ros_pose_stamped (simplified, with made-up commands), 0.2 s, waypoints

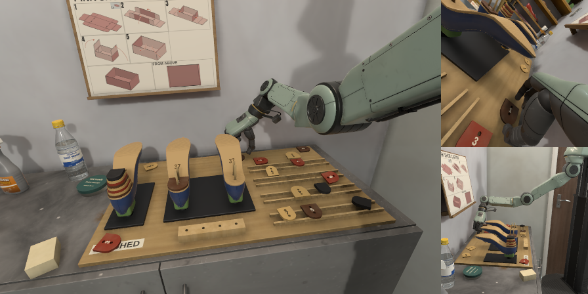R 774 -114 39, 13 -6 -99, 38 92 0, 42, tips 19 14 143, 19 98 144, 8 52 89, -14 48 80. Base. Camera 144 282 423, 80 -41 -43, -47 -88 -5
pose: {position: {x: 0.7744, y: -0.1140, z: 0.0390}, orientation: {x: 0.195, y: 0.978, z: -0.016, w: 0.068}}
gripper: {position: 0.0423}
thumb: {thumb_x: 0.0194, thumb_y: 0.0140, thumb_z: 0.1431}
index: {index_x: 0.0194, index_y: 0.0983, index_z: 0.1445}
middle: {middle_x: 0.0083, middle_y: 0.0525, middle_z: 0.0894}
ring: {ring_x: -0.0137, ring_y: 0.0484, ring_z: 0.0798}
base: {forward: 0.0000, left: 0.0000, turn_left: 0.000}

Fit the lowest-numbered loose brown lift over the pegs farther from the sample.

pose: {position: {x: 0.7755, y: -0.1131, z: 0.0189}, orientation: {x: 0.203, y: 0.977, z: -0.018, w: 0.067}}
gripper: {position: 0.0362}
thumb: {thumb_x: 0.0204, thumb_y: 0.0190, thumb_z: 0.1341}
index: {index_x: 0.0204, index_y: 0.0933, index_z: 0.1365}
middle: {middle_x: 0.0083, middle_y: 0.0525, middle_z: 0.0895}
ring: {ring_x: -0.0137, ring_y: 0.0484, ring_z: 0.0799}
base: {forward: 0.0010, left: 0.0000, turn_left: -0.001}
